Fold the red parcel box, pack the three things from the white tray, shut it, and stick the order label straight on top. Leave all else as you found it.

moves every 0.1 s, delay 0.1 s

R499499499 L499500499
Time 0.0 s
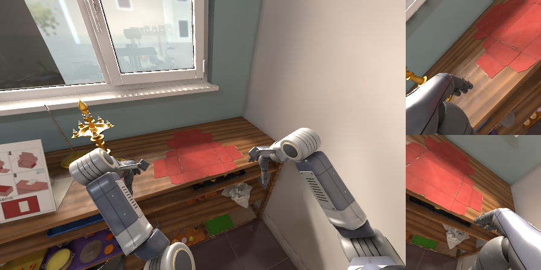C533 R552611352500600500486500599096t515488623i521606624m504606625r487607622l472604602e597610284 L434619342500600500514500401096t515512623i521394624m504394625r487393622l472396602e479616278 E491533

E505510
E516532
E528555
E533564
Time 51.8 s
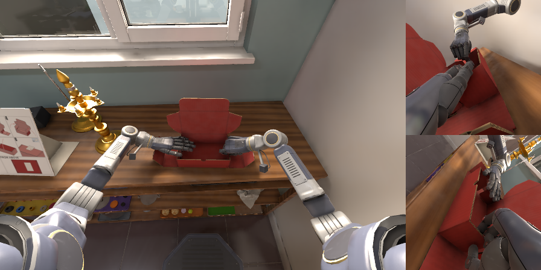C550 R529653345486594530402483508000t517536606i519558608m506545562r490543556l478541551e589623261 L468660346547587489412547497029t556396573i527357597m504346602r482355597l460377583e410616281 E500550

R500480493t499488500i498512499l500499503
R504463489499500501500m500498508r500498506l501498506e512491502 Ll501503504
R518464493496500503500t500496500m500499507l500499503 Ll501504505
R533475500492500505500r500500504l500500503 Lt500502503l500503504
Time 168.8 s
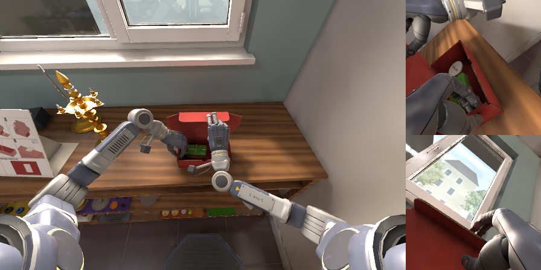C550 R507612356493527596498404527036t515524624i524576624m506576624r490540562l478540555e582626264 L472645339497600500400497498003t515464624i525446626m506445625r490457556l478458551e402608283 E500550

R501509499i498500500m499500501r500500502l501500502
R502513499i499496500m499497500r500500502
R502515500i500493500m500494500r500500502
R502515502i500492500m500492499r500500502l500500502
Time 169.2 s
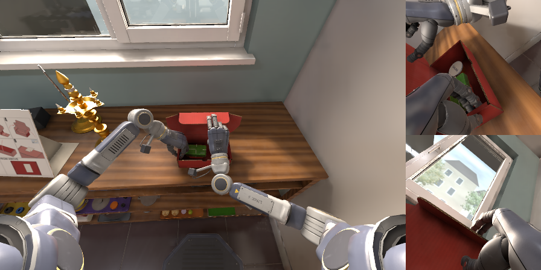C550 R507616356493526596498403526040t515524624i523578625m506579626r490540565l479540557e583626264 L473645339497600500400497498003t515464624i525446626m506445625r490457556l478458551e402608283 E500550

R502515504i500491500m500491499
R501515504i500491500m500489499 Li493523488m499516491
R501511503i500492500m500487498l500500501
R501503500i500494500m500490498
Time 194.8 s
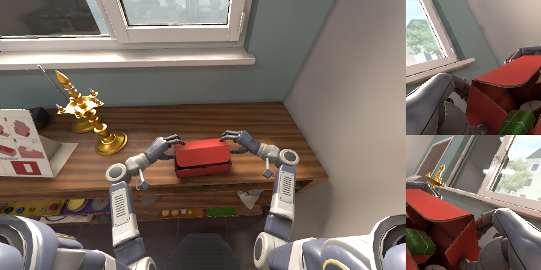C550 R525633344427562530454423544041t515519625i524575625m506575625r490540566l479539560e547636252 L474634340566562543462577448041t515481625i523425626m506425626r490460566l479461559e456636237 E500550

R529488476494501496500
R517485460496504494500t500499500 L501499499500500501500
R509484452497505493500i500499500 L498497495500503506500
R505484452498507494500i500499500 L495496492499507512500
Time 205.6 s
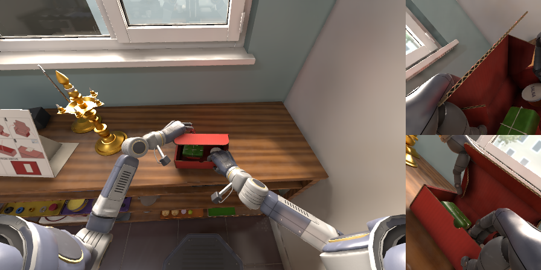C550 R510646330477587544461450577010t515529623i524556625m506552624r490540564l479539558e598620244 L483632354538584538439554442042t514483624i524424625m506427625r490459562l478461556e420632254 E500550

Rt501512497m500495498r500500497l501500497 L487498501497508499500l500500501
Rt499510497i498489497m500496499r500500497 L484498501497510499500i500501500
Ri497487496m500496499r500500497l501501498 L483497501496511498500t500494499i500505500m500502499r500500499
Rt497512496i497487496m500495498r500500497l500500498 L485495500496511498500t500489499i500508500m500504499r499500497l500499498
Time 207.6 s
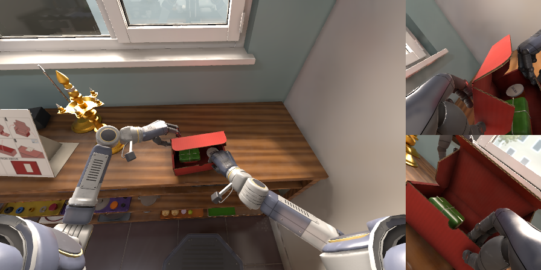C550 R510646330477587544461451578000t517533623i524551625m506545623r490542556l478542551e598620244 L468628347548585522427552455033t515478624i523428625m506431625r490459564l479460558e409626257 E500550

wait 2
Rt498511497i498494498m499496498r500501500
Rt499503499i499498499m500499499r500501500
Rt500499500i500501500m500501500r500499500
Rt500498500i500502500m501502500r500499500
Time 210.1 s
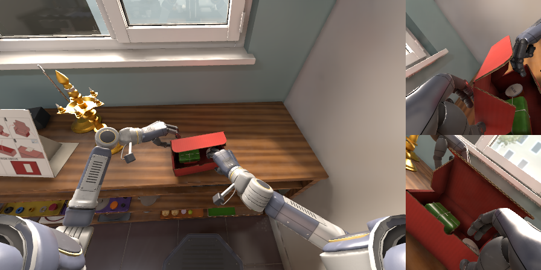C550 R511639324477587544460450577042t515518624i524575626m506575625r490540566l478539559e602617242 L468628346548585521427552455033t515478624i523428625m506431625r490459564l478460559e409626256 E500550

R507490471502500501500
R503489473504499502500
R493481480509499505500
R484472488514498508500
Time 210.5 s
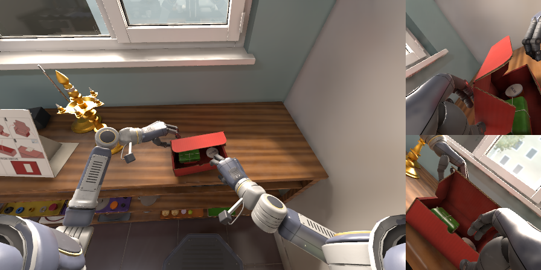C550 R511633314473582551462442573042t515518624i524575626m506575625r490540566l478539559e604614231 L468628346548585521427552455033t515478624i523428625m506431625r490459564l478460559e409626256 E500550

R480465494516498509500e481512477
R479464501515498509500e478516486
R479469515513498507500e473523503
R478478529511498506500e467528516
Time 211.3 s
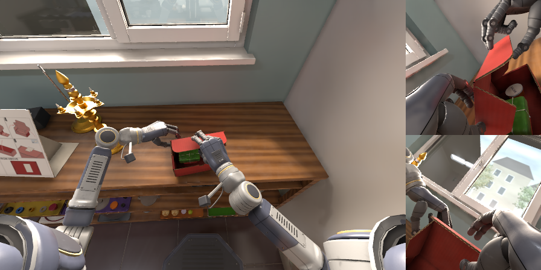C550 R494614331459556572472417549042t515518624i524575626m506575625r490540566l478539559e581630233 L468628346548585521427552455033t515478624i523428625m506431625r490459564l478460559e409626256 E500550

hold
R502500499 Lt500504500i500496500m500493500r500500502l501500501
hold
Li501496500
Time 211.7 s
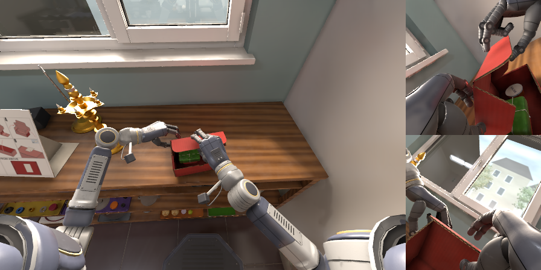C550 R494614332459556572472417548042t515518624i524575626m506575625r490540566l478539559e579631233 L468628346548585521427552455040t515481624i523426625m506426625r490459566l479461559e409626256 E500550

Li501497500
hold
R500501498 Li500499500
R501507497 Lm500500501
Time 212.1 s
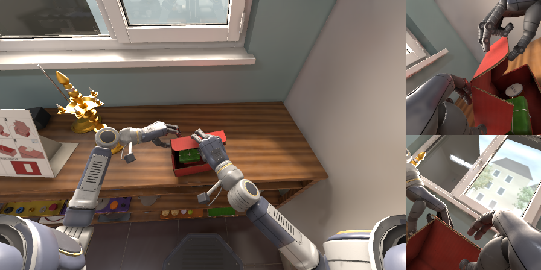C550 R494615332459556572472417548042t515518624i524575626m506575625r490540566l478539559e579631233 L468628346548585521427552455043t515482624i524423625m506425625r490459566l479461560e410626256 E500550

R502513495 L500499497501499501500i500501501
R503515491 L498499492501495501500
R503514487i499500500 L496499487500492500500i500502500
R503514487 L497499485501492500500
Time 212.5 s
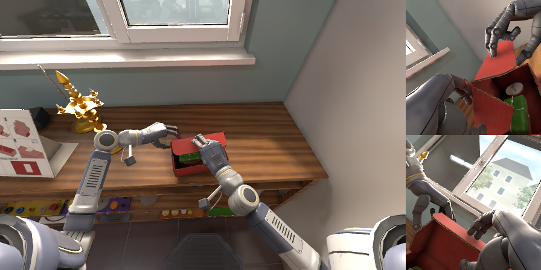C550 R495620329459555572472417548043t515518624i524575626m507576626r490540566l478539559e579630227 L467628344546585525430552451043t515482624i524424626m506424626r490459566l479461560e413629251 E500550

R502515488 L498500486502495500500
R502516488 L500502487502498501500
R502516489 L501505488503499501500
R502516490m500497499 L502507488503500501500
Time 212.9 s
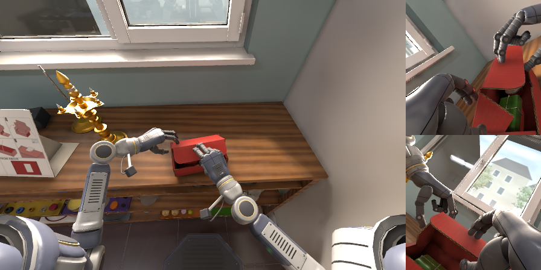C550 R496627324459555573473417548043t515518624i523575626m506577626r490540566l478539559e581628221 L466629338544584531433554449042t515482624i524425626m506424626r490459566l479461560e423634243 E500550

R502515491 L502506490503501501500e519505488
R501509494 L502503494e509502494
Le502501498
hold
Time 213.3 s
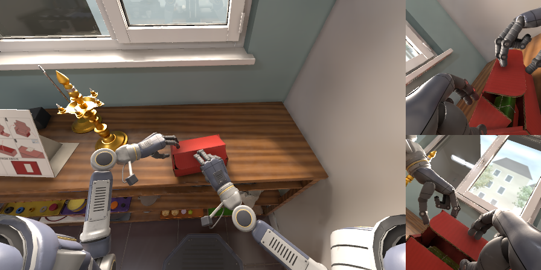C550 R496630321459555572472417548042t515518624i523575626m507576625r490540566l478539559e584626222 L467631336543584533432554451042t515482624i524425626m506424626r490459566l479461560e428635240 E500550

Rm499497500
hold
hold
hold
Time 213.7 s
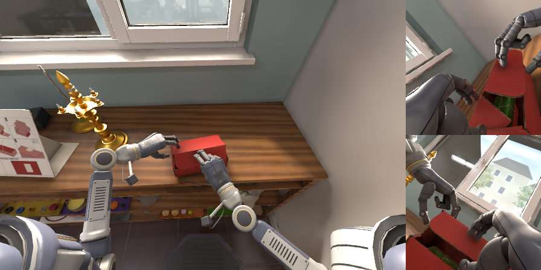C550 R496630321459556572472417548042t515518624i523575626m506575625r490540566l478539559e584626222 L467631336543584533432554451042t515482624i524425626m506424626r490459566l479461560e428635240 E500550

R499507496
R498513492m500498500
R498516492500499500500 L500501498
R498517496 L501502497500499500500
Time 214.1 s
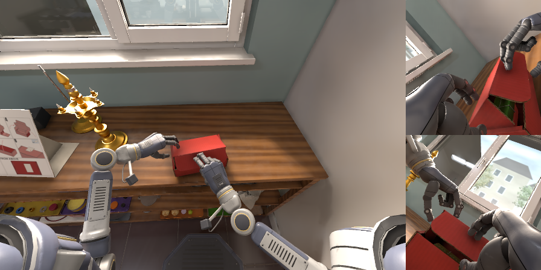C550 R496634319459555572472417548042t515518624i523575626m506575625r490540566l478539559e586626223 L467631336543584533432554451042t515482624i524425626m506424626r490459566l479461560e428635240 E500550

R498517503m501499500 L501502497
R498515507 L501502497
R499508506
hold
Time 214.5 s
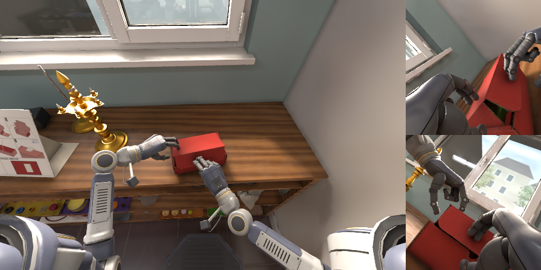C550 R495641321458555572472417548041t515518624i523575626m507574625r490540566l478539559e586626226 L467632335543584533432554450042t515482624i524425626m506424626r490459566l479461560e432636239 E500550

R500500500m500500501
Rm500501501
Lt500504501i500496500m500496500
Rm499501500 Lt500510501i500490500m500490500
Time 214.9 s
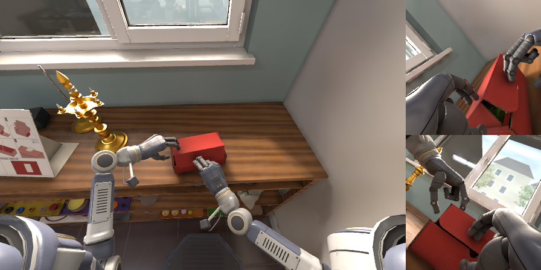C550 R495641321458555572472417548041t515518624i523575626m507574625r490540566l478539559e586626226 L467632335543584533432554450043t515482624i524425626m506424626r490459566l479461560e432636239 E500550

Rm499501500
Rm499501500
hold
Rm500501500
L501500500
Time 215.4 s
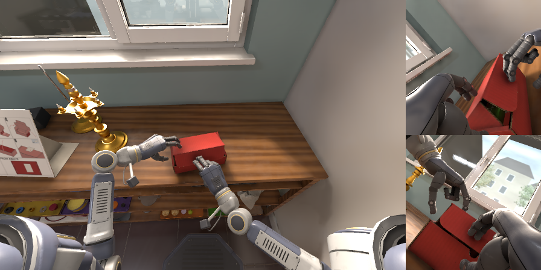C550 R495641321458556572472417548042t515518624i523575626m506575625r490540566l478539559e586626226 L467632335543584533432554450062t515492625i524415626m506415626r490459566l479461560e432636239 E500550

L503501501501500499500
L505502502501499497500
L506502503501499497500
L506502504502500498500
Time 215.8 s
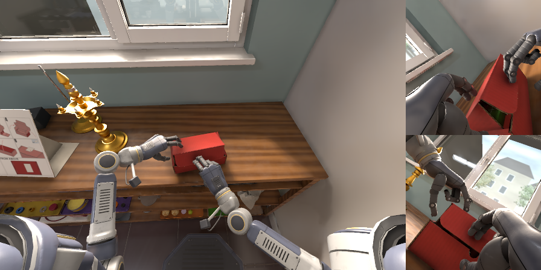C550 R495641321458556572472417548042t515518624i523575626m506576625r490540566l478539559e586626226 L469633336545583534434557450062t515492625i524415626m506415626r490459566l479461560e434636239 E500550

R500500499 L507501504502500497500
Rm500499500 L506501503501499497500
L504504501501499498500
L502505500
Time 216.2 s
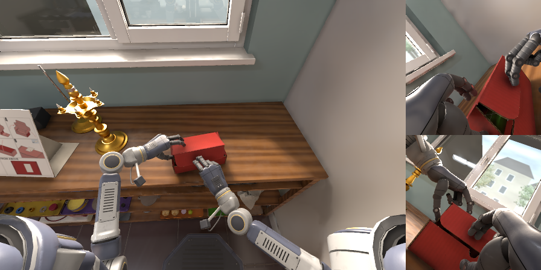C550 R495641321458556572472417548042t515518624i523575626m506576625r490540566l478539559e586626226 L472634338548580536437560451062t515491625i524415626m506415626r490459566l479461560e435636239 E500550

L501505500
Lt501503500
R499502503m500499501
R499503506 Lt501505500
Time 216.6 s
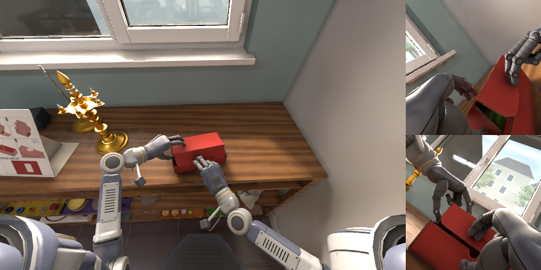C550 R495641322458555572472417548042t515518624i523575626m506575625r490540566l478539559e586627227 L471634338548580536437560451059t515488625i524415626m506415626r490459566l479461560e437637239 E500550

R498503508499499500500 Lt501506500
R498502508
R498503508m500501500 Lt501507500
R499503507
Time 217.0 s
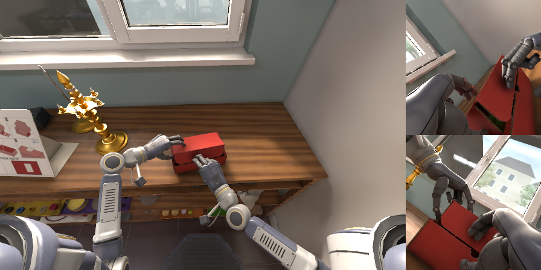C550 R494642325458556571472417548041t515518624i523575626m506574626r490540566l478539559e585628228 L471634338548580536437560451059t515489624i524415626m506415626r490459566l479461560e437637239 E500550

Lt501508500
R500501502m500502500
Lt501509499
Lt502510499
Rm500502501
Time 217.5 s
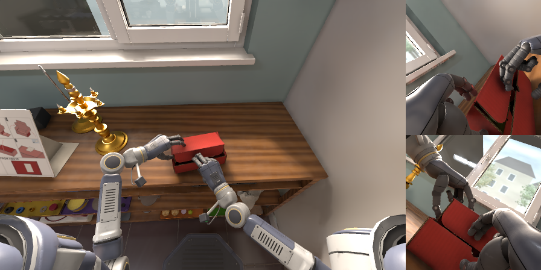C550 R494643326458556571472417548042t515518624i523575626m506575625r490540566l478539559e583628229 L471634338548580536437560451060t514490624i524415626m506415626r490459566l479461560e437637239 E500550

R500500501500500500500e496501496 Lt502510500
Re491503491
Re489503488 Lt502510500
Re488503488
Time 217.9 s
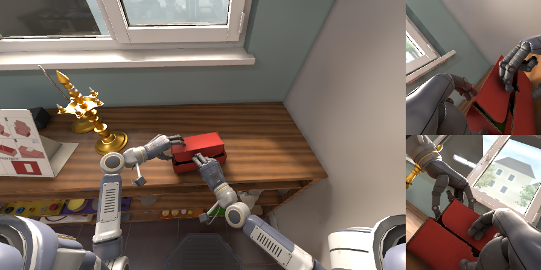C550 R494642326458555572472417548042t515518624i523575626m507575625r490540566l478539559e581629225 L472634338548580537437560451061t514490624i524415626m506415626r490459566l479461560e437637239 E500550

Re488502489 Lt502511500
Re489502490
Re489502491 Lt503511500
R500501500 L502505500499502503500
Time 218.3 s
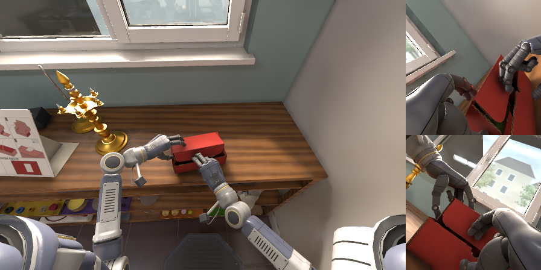C550 R494642326458556572472417548042t515518624i523575626m507575625r490540566l478539559e577629222 L472634338548580537437560451061t514490624i524415626m506415626r490459566l479461560e437636239 E500550

R500503499e495500495 L505506500498506509500
R501505498m499501500 L507507499498509514500
R501504499 L507508499497509516500
R501502499 L507509499497508517500
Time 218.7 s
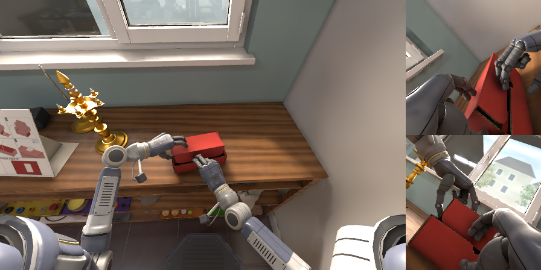C550 R494644325458556571471417548041t515518624i523575626m506574625r490540566l478539559e576629219 L474635338536589530422546457061t515490624i523414625m506415626r490459566l479461560e420633246 E500550

Rm500503501 L507510498496507517500
R505495493499501500500 L506511498495507517500
R514484480498501499500m500505502 L505511498495506518500
R523475474497502498500m500504501 L505512498495505518500i502502500e483482532
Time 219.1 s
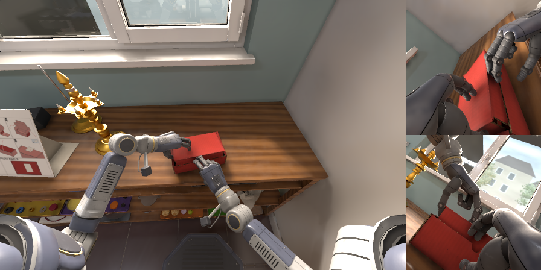C550 R496643322459557571472418549042t515518624i523575626m506575625r490540566l478539559e576629218 L475637337517596523411525463061t516491624i523414625m506415626r490459566l479461560e411628255 E500550

R529469477494504497500m500500499 L504512498494504518500i502501500
R534471484491503495500m500498499 L502511498495502515500t502508500
R540480490489501493500 L500508499
R544488492487500493500 L496496497t500501500
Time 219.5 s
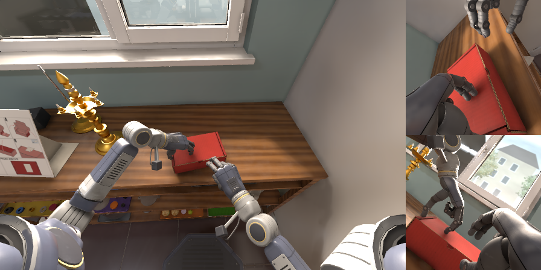C550 R510632313465567566469426559042t515518624i523575626m506576625r490540566l478539559e575619199 L476640337496599516406501466069t516499624i524415625m506415626r490459566l479461560e406620269 E500550

R546491492486500493500 L488480491499499501500t499488500i499505500m500504499r500500498l500500499
R548493493486499492500 L479471485499497500500t499479500i499508500m500508499r500500497l500500497
R548493493486499492500 L469479478498494499500t500477499i499509500m500509499r500500497
R547493492486500492500 L462488473496492498500t499504500i500495500m500496500r500500502l500500501
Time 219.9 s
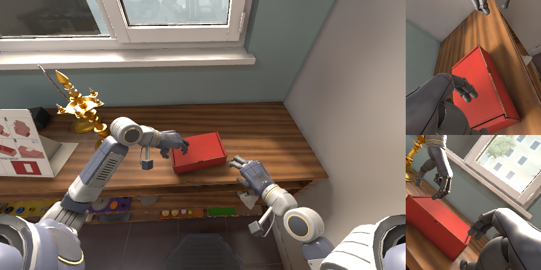C550 R534628309475584547460446574042t515518624i523575626m506575625r490540566l478539559e576613192 L467631331495599514408501461043t516480624i523422625m506422625r490459564l479460557e402619265 E500550

R547494492485500491500e502513516 L460491472496492498500r500500502e492505464
R546494493485499492500e508516525 L460491473496492498500
R546494494486500492500e518512528 L461491473496492498500r500500501
R546495494486500492500e530503527 L462491473496492499500
